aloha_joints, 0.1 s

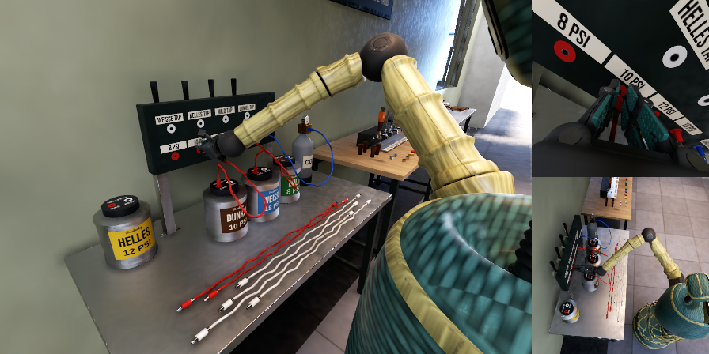R joints 136 22 34 101 -147 -46 -85, 970 -143 344, 96 -6 -29, 7 -90 43, 14. Torso joints 501. Base. Camera 81 315 638, 69 -61 -39, -66 -75 0
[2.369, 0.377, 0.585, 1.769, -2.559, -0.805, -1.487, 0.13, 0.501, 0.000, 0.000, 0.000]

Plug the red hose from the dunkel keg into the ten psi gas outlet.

[2.362, 0.370, 0.585, 1.752, -2.555, -0.798, -1.491, 0.00, 0.501, 0.000, 0.000, 0.000]
